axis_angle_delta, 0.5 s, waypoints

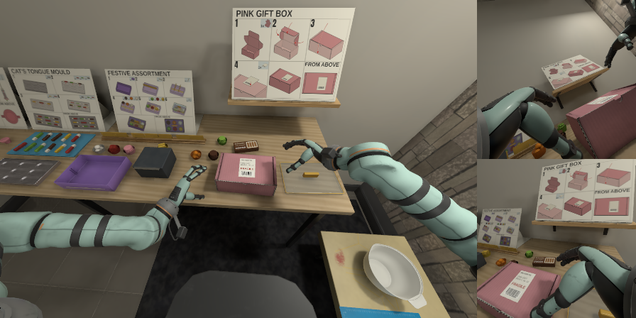R 483 -124 180, 4 73 -68, 100 -5 0, 81, tips 12 -10 103, 18 89 104, 3 90 105. L 425 148 98, 62 -53 -58, -67 3 -74, 81, tips 12 11 103, 18 -90 104, 3 -89 105. Base. Head 4 42. Camera 147 5 558, 65 5 -76, 6 -100 -1

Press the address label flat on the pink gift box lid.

done
